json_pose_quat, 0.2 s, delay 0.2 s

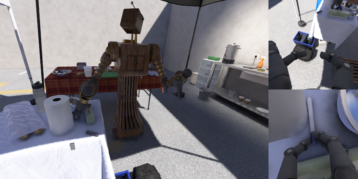R 517 -547 21, -9 -37 -92, -100 1 9, 9, tips 0 -14 145, 23 4 145, 0 13 147, -23 87 141. L 599 133 194, 21 -76 -61, -97 -26 0, 34, tips 0 27 129, 23 -101 130, 0 -25 131, -23 -101 130. Camera 1336 -409 581, -87 30 -39, 30 95 6
{"right": {"position": [0.517, -0.547, 0.021], "rotation": [0.167, 0.698, -0.689, 0.101], "gripper": 0.009, "thumb": [0.000, -0.014, 0.145], "index": [0.023, 0.004, 0.145], "middle": [0.000, 0.013, 0.147], "ring": [-0.023, 0.087, 0.141]}, "left": {"position": [0.599, 0.133, 0.194], "rotation": [0.267, 0.713, -0.547, 0.348], "gripper": 0.034, "thumb": [0.000, 0.027, 0.129], "index": [0.023, -0.101, 0.130], "middle": [0.000, -0.025, 0.131], "ring": [-0.023, -0.101, 0.130]}}

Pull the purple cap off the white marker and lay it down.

{"right": {"position": [0.518, -0.545, 0.021], "rotation": [0.154, 0.701, -0.691, 0.091], "gripper": 0.000, "thumb": [0.000, -0.012, 0.143], "index": [0.023, 0.005, 0.145], "middle": [0.000, 0.008, 0.145], "ring": [-0.023, 0.088, 0.140]}, "left": {"position": [0.600, 0.133, 0.194], "rotation": [0.268, 0.712, -0.547, 0.349], "thumb": [0.000, 0.026, 0.129], "index": [0.023, -0.103, 0.129], "ring": [-0.023, -0.103, 0.129]}}
